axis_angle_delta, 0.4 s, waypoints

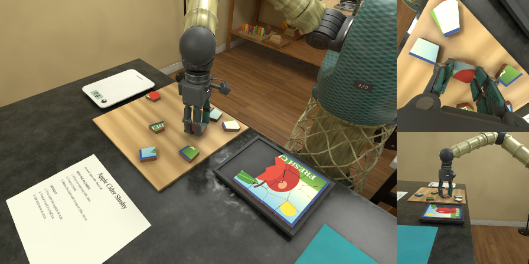R 758 -335 39, 1 0 -100, 97 26 1, 48. Camera 1184 5 505, -58 -46 -68, -62 78 0

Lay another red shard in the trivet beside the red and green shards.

position: 0.5 3.5 2.3; rotation: -0.02 0.00 1.00 26.2; gripper: 4.4
